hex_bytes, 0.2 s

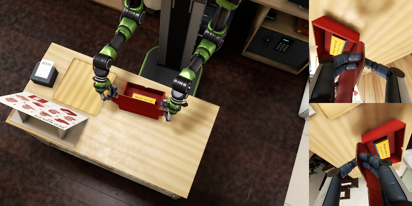R -212 1595 581, 31 92 -24, 63 -1 78, 0, tips 0 -8 145, 12 5 145, -12 10 147. L 71 1610 498, -39 92 -4, 11 1 -99, 0, tips 0 9 129, 12 -6 130, -12 -11 131. Base. Camera 2548, 1 95 32, 100 -1 0

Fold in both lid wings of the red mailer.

83B8C17F68A7772923FFF8008008008008008008008008008297447FE75C76D6DDFFF800800800800800800800800800800800800
